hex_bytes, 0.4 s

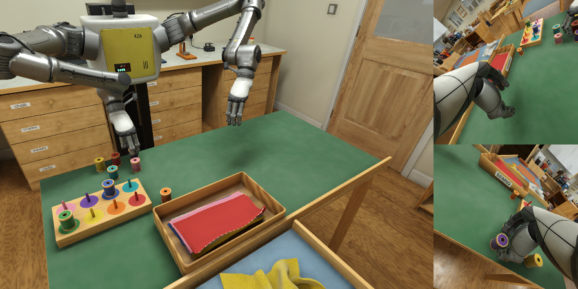R -312 550 799, 0 100 0, 54 0 -84, 44, tips 14 21 134, 26 80 135, 6 80 135, -11 43 71. L 80 424 837, 0 100 0, 30 0 95, 50, tips 13 -18 134, 25 -84 135, 7 -83 135, -11 -84 131. Base. Camera 1360, 2 55 84, 100 -4 0

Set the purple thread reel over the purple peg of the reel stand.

8007FE8A980080080094A800800800800800800800800800800800800800800800800800800857800800800800800800800800800800800800800800800
